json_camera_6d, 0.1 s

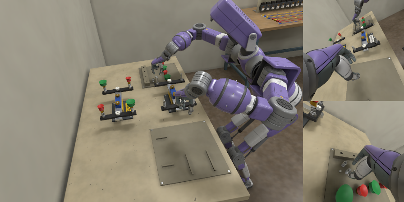R 40 -200 1527, 5 78 62, -93 -19 30, 16, tips 15 25 125, 15 69 126, 6 43 74, -10 41 65. L 157 35 975, 9 80 60, 50 48 -72, 42, tips 15 -18 124, 24 -75 126, 6 -75 125, -10 -40 66. Base. Camera 825, -9 -79 -60
{"right": {"position": [0.040, -0.200, 1.527], "rotation": [-0.355, 0.593, -0.723, -0.934, -0.187, 0.305], "gripper": 0.016, "thumb": [0.015, 0.025, 0.125], "index": [0.015, 0.069, 0.126], "middle": [0.006, 0.043, 0.074], "ring": [-0.010, 0.041, 0.065]}, "left": {"position": [0.157, 0.035, 0.975], "rotation": [0.864, -0.361, 0.351, 0.496, 0.484, -0.721], "gripper": 0.042, "thumb": [0.015, -0.018, 0.124], "index": [0.024, -0.075, 0.126], "middle": [0.006, -0.075, 0.125], "ring": [-0.010, -0.040, 0.066]}, "base": [0.000, 0.000, 0.000]}

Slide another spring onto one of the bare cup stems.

{"right": {"position": [0.037, -0.196, 1.539], "rotation": [-0.372, 0.589, -0.717, -0.927, -0.196, 0.320], "gripper": 0.016, "thumb": [0.016, 0.026, 0.125], "index": [0.015, 0.069, 0.126], "middle": [0.006, 0.043, 0.074], "ring": [-0.010, 0.041, 0.066]}, "left": {"position": [0.157, 0.035, 0.974], "rotation": [0.864, -0.362, 0.351, 0.495, 0.484, -0.721], "gripper": 0.042, "thumb": [0.015, -0.019, 0.124], "index": [0.024, -0.075, 0.126], "middle": [0.006, -0.075, 0.125], "ring": [-0.010, -0.040, 0.066]}, "base": [0.000, 0.000, 0.000]}
